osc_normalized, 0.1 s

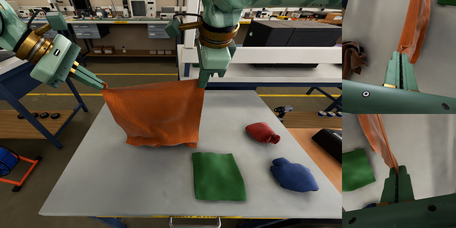R 522 -86 1085, 30 0 -95, 95 0 30, 2. L 526 207 1076, 27 -55 -79, -95 0 -33, 2. Base. Head 0 43. Camera 197 0 1268, 73 0 -68, 0 -100 0

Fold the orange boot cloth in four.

[0.055, -0.001, -0.048, -0.003, -0.005, 0.000, 0.99, 0.049, 0.000, -0.047, -0.011, -0.006, 0.002, 1.00, 0.000, 0.000, 0.000, 0.000, 0.000]
